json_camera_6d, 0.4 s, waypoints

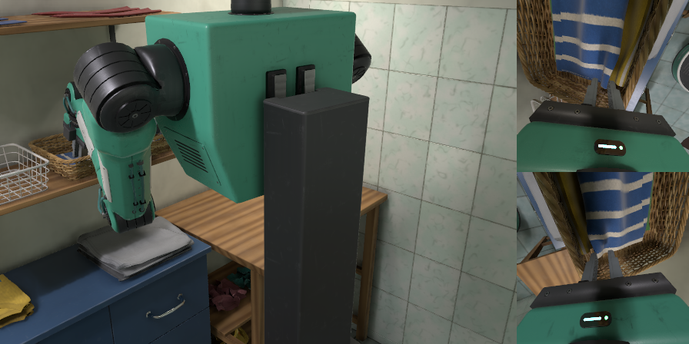R -318 -127 1611, -29 75 60, -67 -60 44, 20. L -510 -45 1424, -27 75 60, 68 60 -43, 20. Base. Camera 894, 0 -92 -38
{"right": {"position": [-0.318, -0.127, 1.611], "rotation": [-0.688, 0.275, -0.672, -0.667, -0.604, 0.436], "gripper": 0.020}, "left": {"position": [-0.510, -0.045, 1.424], "rotation": [0.682, -0.291, 0.670, 0.678, 0.595, -0.431], "gripper": 0.020}, "base": [0.000, 0.000, 0.000]}

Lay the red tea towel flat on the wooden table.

{"right": {"position": [-0.300, -0.185, 1.567], "rotation": [-0.686, 0.273, -0.674, -0.650, -0.646, 0.400], "gripper": 0.023}, "left": {"position": [-0.492, -0.104, 1.380], "rotation": [0.680, -0.289, 0.674, 0.663, 0.636, -0.395], "gripper": 0.022}, "base": [0.000, 0.000, 0.000]}
